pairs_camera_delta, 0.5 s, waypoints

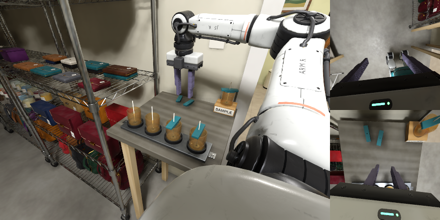R 82 -71 624, 9 80 60, 80 30 -52, 44. L -378 101 -55, 0 85 52, 49 -45 75, 128. Base. Head -61 31. Camera 387, 0 -86 -52

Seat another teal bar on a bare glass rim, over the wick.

R: position x=+42 y=-8 z=+143 rotation rx=+0.7 ry=+4.3 rz=+2.7 | L: position x=+0 y=+0 z=+0 rotation rx=-0.1 ry=+0.0 rz=+0.0 | base forward=+0 left=+0 turn_left=+0.0
